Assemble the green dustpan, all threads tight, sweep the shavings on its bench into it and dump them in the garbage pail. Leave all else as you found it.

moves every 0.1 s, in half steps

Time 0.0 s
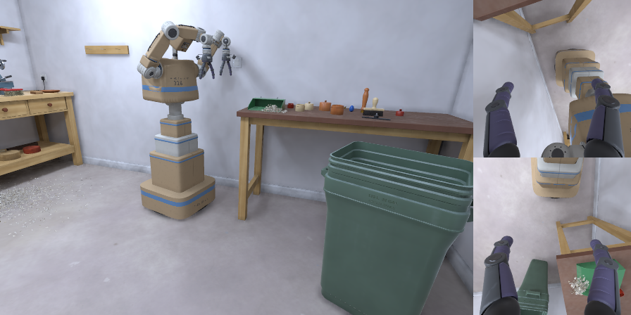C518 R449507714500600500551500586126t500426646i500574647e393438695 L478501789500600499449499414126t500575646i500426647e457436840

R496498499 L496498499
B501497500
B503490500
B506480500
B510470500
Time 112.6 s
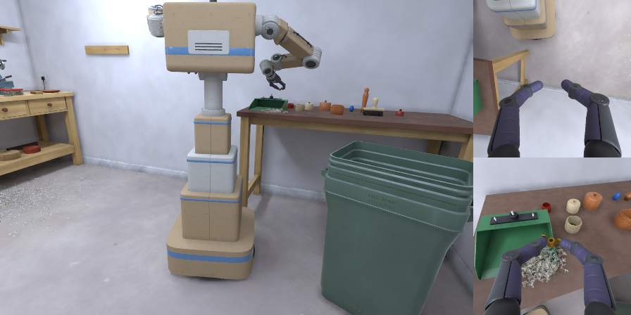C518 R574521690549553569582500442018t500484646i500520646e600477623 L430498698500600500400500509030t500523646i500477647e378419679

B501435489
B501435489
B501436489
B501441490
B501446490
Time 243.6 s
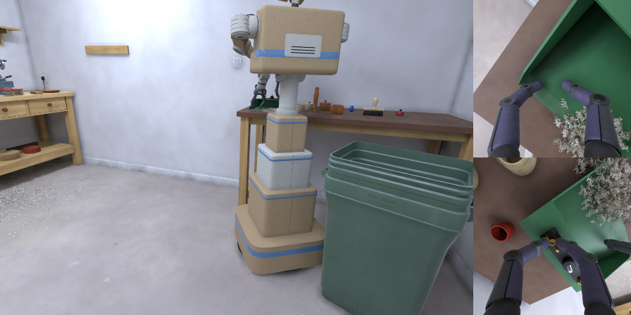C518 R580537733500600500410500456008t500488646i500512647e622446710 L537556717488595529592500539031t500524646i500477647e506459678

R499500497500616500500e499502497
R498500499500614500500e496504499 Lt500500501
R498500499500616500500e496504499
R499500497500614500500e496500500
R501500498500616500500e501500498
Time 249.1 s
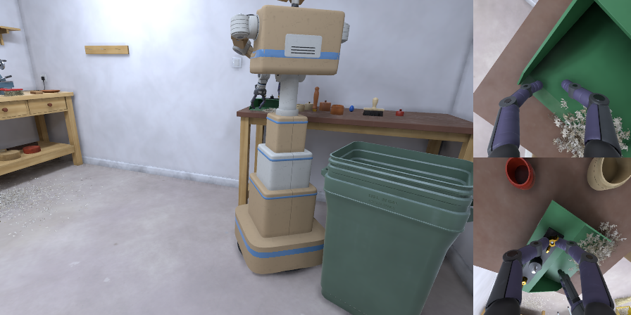C518 R580538733500600500502500400008t500488645i500512647e623446710 L537556717488595529592500539030t500524646i500477647e506459678

R499500497500612500500e498502499
R498500499500614500500e496502499
R498500499500614500500e496502499 Li500504500
R500500500500614500500e498502499
R500500500500612500500e496500500
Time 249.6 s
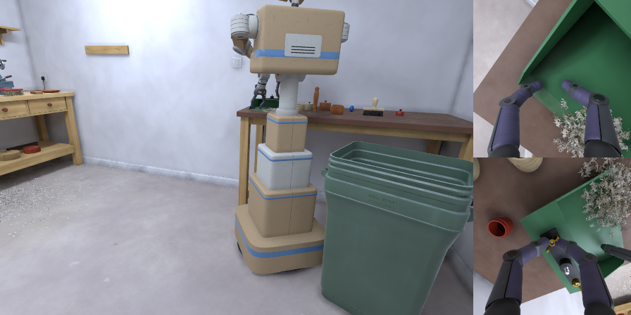C518 R580538733500600500415500447008t500488645i500512646e623446710 L537556717488595529592500539030t500524646i500477647e506459678

R500500500500614500500e498502499 Lt500498500
R500500500500612500500e497508501
R500500500500612500500e498504499
R500500500500612500500e496498500
R500500500501614498500e495500496
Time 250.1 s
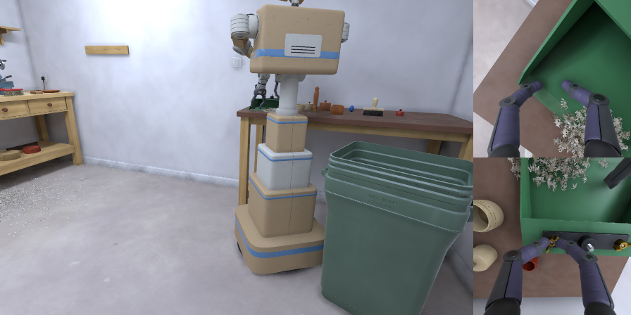C518 R580538733500600500412500547008t500487646i500512646e622446710 L537556717488595529592500539030t500524646i500477647e506459678

R500500500501614498500e497506497
R503500499500612500500
R503500499500608500500
R503500499500566500500
hold
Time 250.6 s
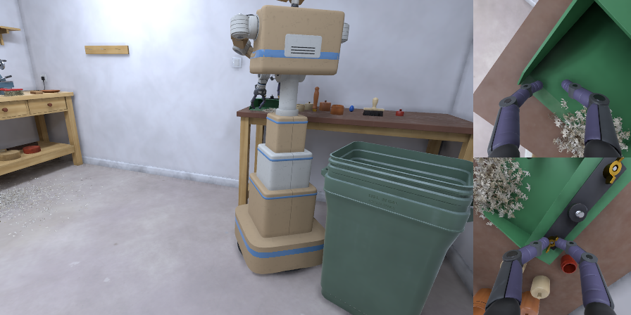C518 R580538733500600500483500599008t500487646i500512646e623449710 L537556717488595529592500539030t500524646i500477647e506459678

hold
hold
R501498498t500505498i500492497
R501494498500494500500t500499500i500499500 Lt500497500
R501484498500476500500t500498500i500502500e496474500
R503476499500454500500t500496500i500504500e495458502
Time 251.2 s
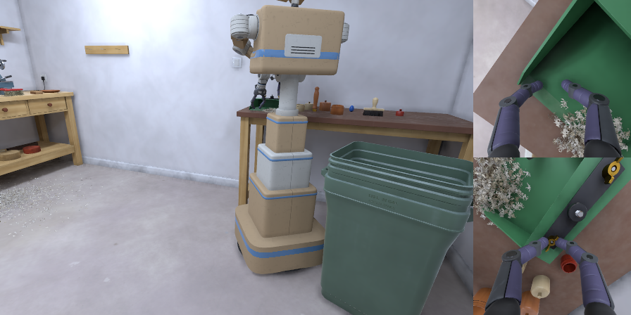C518 R580537733500600500477500597011t500486646i500513647e623447710 L537556717488595529592500539030t500524646i500477647e506459678

R501474498500426500500t500496500i500505500
R499478497500402500500
R499484497502392501500i500503500
R499492497502390501500t500499500 Li500504499
R499496497500390500500
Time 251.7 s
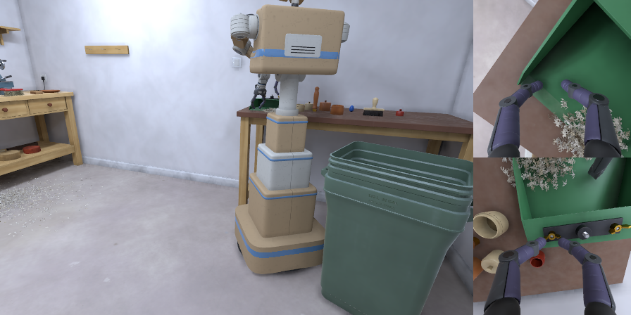C518 R580532733500600500411499545020t500482646i500518647e623438710 L537556717488595529592500539029t500523646i500477647e506459678

R499498497500388500500 Lt500498500
R499498497500390500500 Li500501500
R499498497500390500500 Lt500500501
R499496497500390500500 Li500500501
R499496497502390501500e492494497 Li500499501
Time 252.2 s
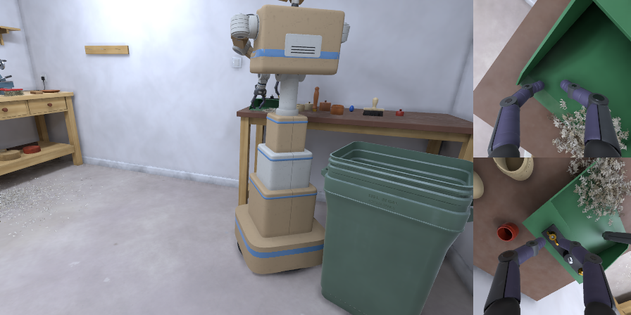C518 R580532734500600500417499444020t500481646i500518647e620433709 L537556718489595530592499538026t500522646i500480646e505459678

R499498497502392501500e498500499 Lt500501501
R501498498500388500500e498502499 Li500498501
R499498497501390498500e494506500 Li500497501
R499498497501390498500e497506501 Lt500501501
R499498497500390500500e500502500 Lt500502501i500496501
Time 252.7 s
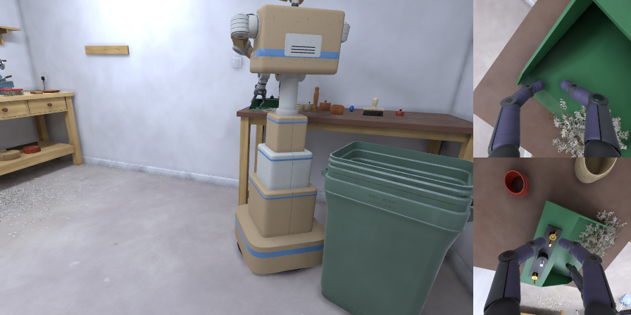C518 R580532734500600500505500400021t500481646i500518647e620433709 L537556718489595530592499538026t500522646i500480646e505458678

R500498496500388500500e502502501
R499496497500388500500e502500501 Li500495502
R499496497500390500500e498500499
R499498497500390500500e498500499 Lt500503501i500494502
R499498497502390501500e498500499
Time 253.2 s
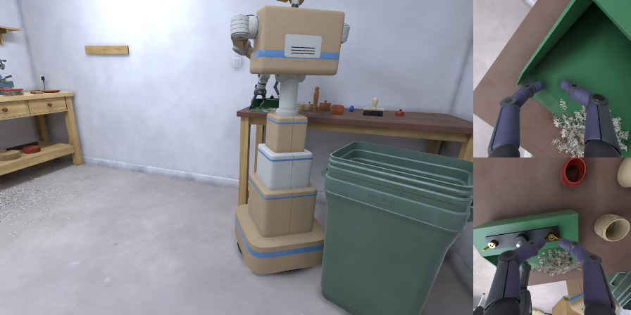C518 R580532733500600499589500454021t500481646i500518647e620433709 L537556718489595530592499539026t500522646i500480646e505459678

R499498497502388501500e496506500 Li500493502
R499498497500388500500e494506500 Lt500503502
R499498497500388500500e498500499 Lt500503502i500492503
R499498497500390500500e498502499
R499496497500390500500 Lt500504502i500492503
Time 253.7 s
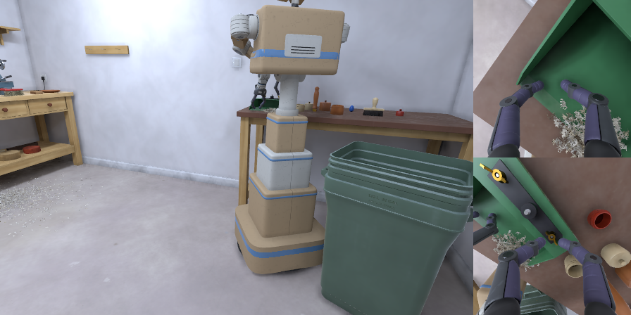C518 R580533733500600500585500553021t500481646i500518647e620433709 L537556718489595530592499539027t500522646i500479646e505459678

R499498497500398500500 Li500492502
R501498498502434501500 Li500491502
Lt500505501
hold
R498496499 Li500491502
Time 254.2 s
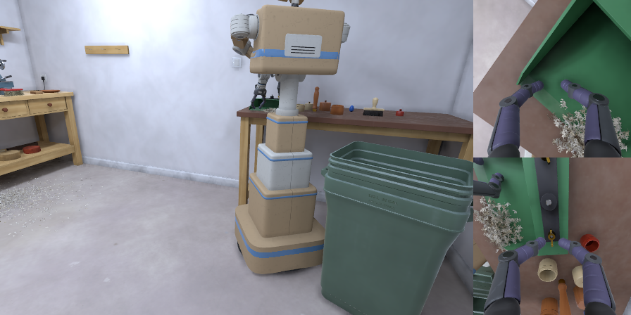C518 R580533733500600500549500587021t500481646i500518647e619431708 L537556718488595530592499539028t500523646i500478646e506459678

hold
R499500497t500505500i500495500 Lt500505502
R499512497
R497522497t500505500i500495500 Li500490503
R497522497t500505500i500495500
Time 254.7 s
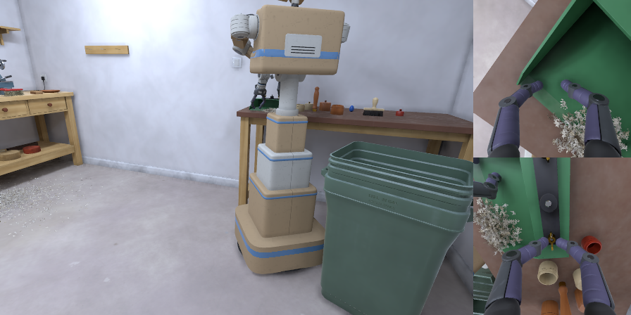C518 R580536733500600500549500587010t500486646i500513647e618433708 L537556718488595530592499539029t500523646i500477646e506459678

R499516497t500505500i500495500 Lt500506502
Rt500502500i500499500
R501504498500508500500t500503498i500493497
R501504498500546500500t500506497i500489495
R501504498500590500500i500488495
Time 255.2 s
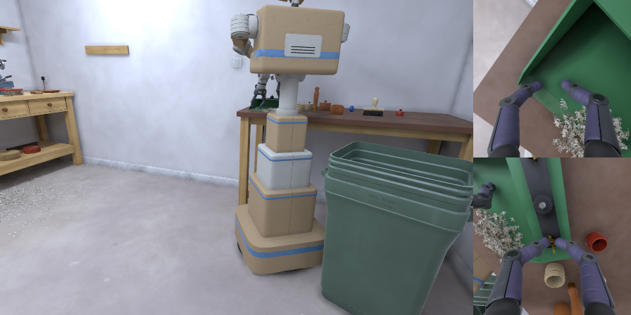C518 R579537733499600500568500573007t500488645i500512646e618435709 L537556718488595530592499539029t500523646i500477646e506459678

R501502498498612499500t500507497i500488495
R499502497498614499500
R500504496501614498500
R500502496501618498500
R500502496500616500500
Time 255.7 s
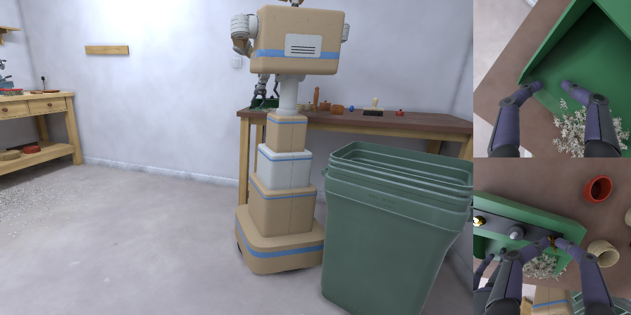C518 R580537734500600500597500476007t500489645i500512646e621442710 L537556718488595530592499539029t500523646i500477646e506459678

R500502496500614500500t500507498i500487495
R498502495500614500500 Lt500506501
R498504495500616500500e496512500
R498504495500616500500
R497502497500616500500e494502498
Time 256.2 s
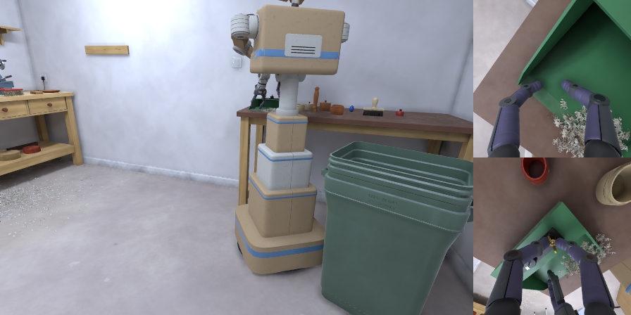C518 R580537733500600500526500403007t500489645i500512646e622446710 L537556718488595529592500539030t500524646i500477646e506459678

R497502497499614502500t500508497i500485494e496500500
R495502496499616502500e498502499 Lt500505502i500490503
R494504498500614500500t500509496i500484493e495506496 Lt500504502
R496504499500614500500e494504500
R496502499500616500500
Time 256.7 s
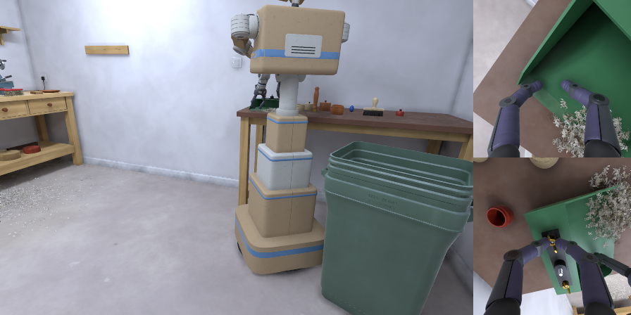C518 R580537733500600500427500431007t500489645i500512646e622446710 L537556718488595530592500539030t500523646i500477647e506459678

R496502499500616500500e496508499
R498504499500614500500t500507497i500487495e494498498
R498504499500614500500t500504499i500493498e497500497
R498504499500614500500e496508499 Lt500504501
R499504497500616500500e496504500
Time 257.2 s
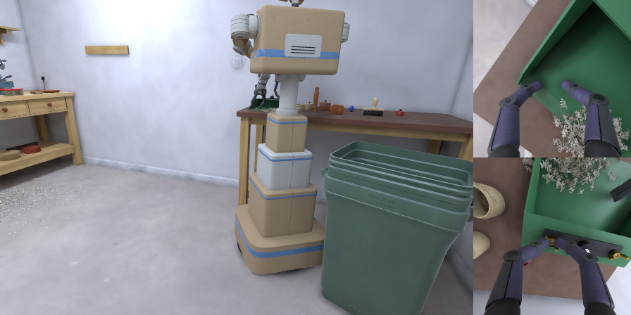C518 R580537733500600500405500530008t500487646i500512646e622446710 L537556718488595530592500539030t500524646i500477647e506459678

R499504497500618500500e498504499
R499504497500616500500t500507497i500492497e498506499
R499504497500616500500t500508497i500491497e498506499
R500502500500608500500i500489496
R499502497502568501500t500509496i500488496
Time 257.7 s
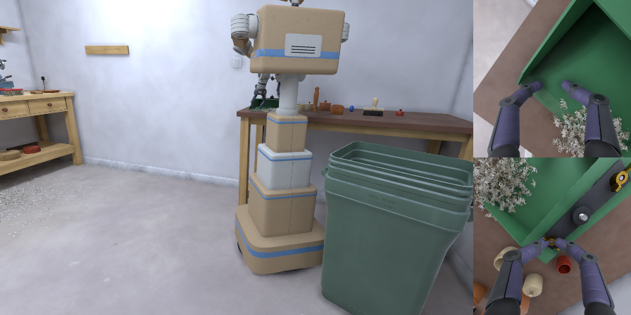C518 R580538733500600500474500597008t500487646i500512646e622447710 L537556718488595529592500539030t500524646i500477647e506459678

R499502497t500510496i500487495
R499502497500506500500t500511495i500486494
Lt500503501
hold
Rt500509497i500489496
R499498497500500500500t500503499i500496499
R499494497500494500500t500499500i500501500
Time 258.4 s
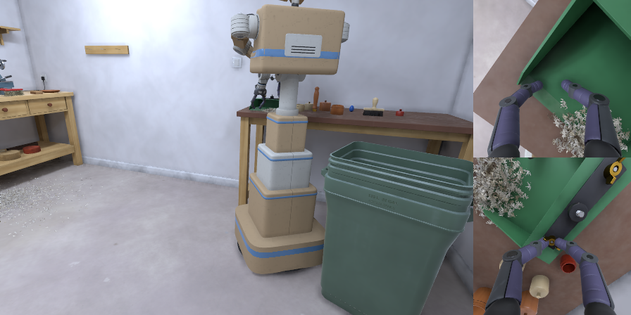C518 R580538733500600500478500598009t500487646i500512646e623447710 L537556718488595529592500539030t500524646i500477647e506459678

R499486497500478500500t500497500i500503500
R499478497500456500500t500496500i500504500
R499474497500428500500e496468499
R499476497500408500500t500498500i500503500e494464500
R499484497500398500500t500499500e491468497
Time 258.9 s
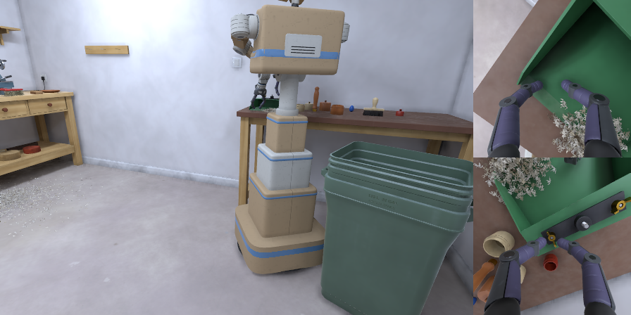C518 R580533733500600500432500574017t500482646i500516646e623441710 L537556718488595529592500539030t500523646i500477647e506459678

R499494497500396500500t500499500i500502500
R499496497500394500500
R499498497500394500500
R499498497500394500500
R499498497502394501500
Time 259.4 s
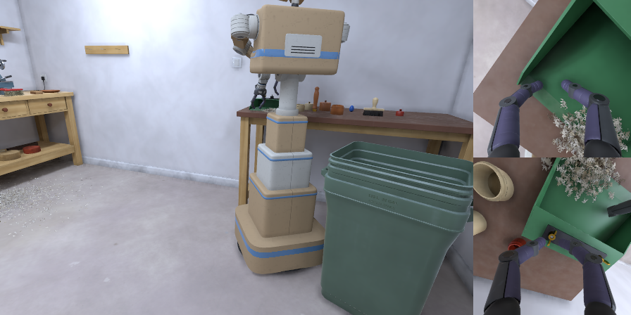C518 R580533733500600500401500484020t500481646i500518646e621435709 L537556718488595529592500539030t500523646i500477647e506459678

R499496497502394501500
R499496497500396500500e494494498
R499498497500394500500e496504499
R499498497500394500500e498502499
R501498498500396500500e496504500
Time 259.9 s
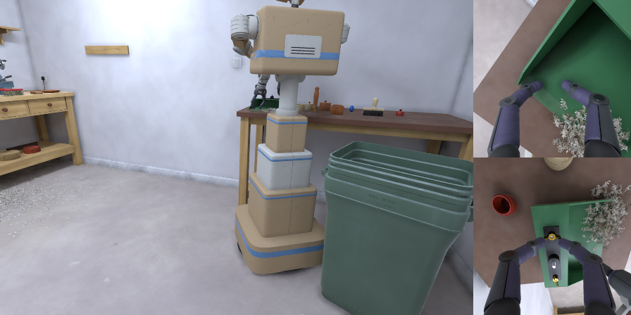C518 R580533733500600500460500408020t500481646i500518646e620433709 L537556718488595529592500539030t500524646i500477647e506459678

R499496497500396500500e494506500 Lt500502502
R499498497502394501500
R499500497502404501500e498502499 Li500490502
R499496497500438500500 Lt500503501
R499498497501478498500
